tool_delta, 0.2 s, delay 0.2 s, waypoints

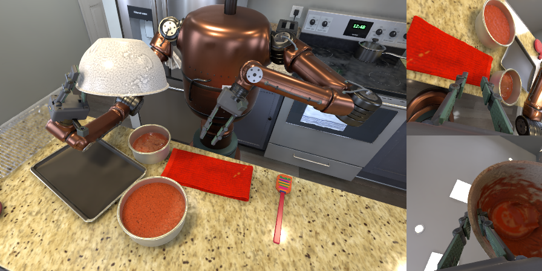R -300 299 517, 55 -82 -13, 71 38 59, 18. L 49 576 592, -47 83 -31, -88 -41 24, 37. Camera 712, 3 70 72, 100 -4 0

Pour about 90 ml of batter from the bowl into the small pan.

R499500500502501502483 L499501499501500500499
